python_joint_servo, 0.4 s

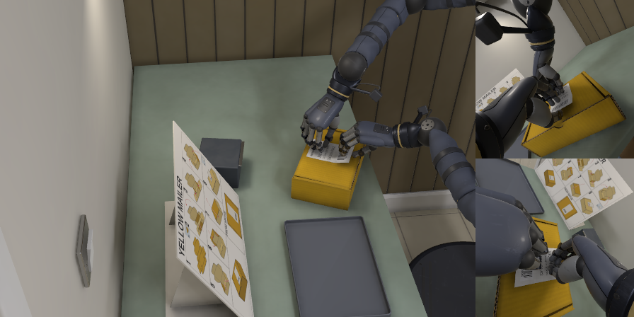R joints 72 14 -94 80 60 -45 24, 556 79 887, -2 -2 -100, 62 78 -3, 5, tips 16 39 122, 21 59 124, 4 59 124, -13 62 122, -28 63 110. L joints 14 35 -57 122 -29 -63 68, 483 93 895, 50 -5 -86, -86 10 -50, 16, tips 15 -30 124, 22 -61 125, 4 -61 125, -12 -62 122, -27 -64 109. Torso joints 755. Base. Camera 481 1451 2017, 17 -74 -65, -98 -21 -1
right.servo_j([1.251, 0.239, -1.649, 1.395, 1.049, -0.787, 0.416])
right.gripper.move(0.005)
right.move_thumb(0.016, 0.039, 0.122)
right.move_index(0.021, 0.059, 0.124)
right.move_middle(0.004, 0.059, 0.124)
right.move_ring(-0.013, 0.062, 0.122)
right.move_little(-0.028, 0.063, 0.110)
left.servo_j([0.247, 0.610, -0.991, 2.123, -0.498, -1.106, 1.182])
left.gripper.move(0.016)
left.move_thumb(0.015, -0.030, 0.124)
left.move_index(0.022, -0.061, 0.125)
left.move_middle(0.004, -0.061, 0.125)
left.move_ring(-0.012, -0.062, 0.122)
left.move_little(-0.027, -0.064, 0.109)
torso.move(0.755)
base.move(0.000, 0.000, 0.000)

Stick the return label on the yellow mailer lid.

right.servo_j([1.247, 0.235, -1.653, 1.384, 1.054, -0.787, 0.408])
right.gripper.move(0.014)
right.move_thumb(0.015, 0.032, 0.125)
right.move_index(0.021, 0.063, 0.126)
right.move_middle(0.004, 0.061, 0.126)
left.servo_j([0.239, 0.614, -0.991, 2.130, -0.504, -1.107, 1.185])
left.gripper.move(0.014)
left.move_thumb(0.015, -0.032, 0.124)
left.move_index(0.021, -0.060, 0.126)
left.move_little(-0.027, -0.063, 0.109)
